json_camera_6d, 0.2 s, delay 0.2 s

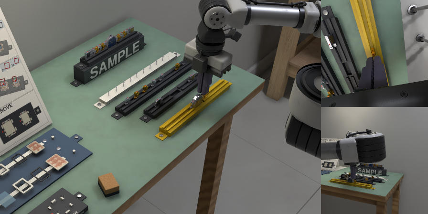R 110 -47 1365, -6 77 64, 78 44 -45, 2. Camera 1688, 7 -78 -63
{"arm": {"position": [0.110, -0.047, 1.365], "rotation": [0.623, -0.471, 0.625, 0.780, 0.437, -0.448], "gripper": 0.002}}

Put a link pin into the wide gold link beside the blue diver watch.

{"arm": {"position": [0.109, -0.048, 1.365], "rotation": [0.623, -0.471, 0.625, 0.780, 0.437, -0.448], "gripper": 0.013}}
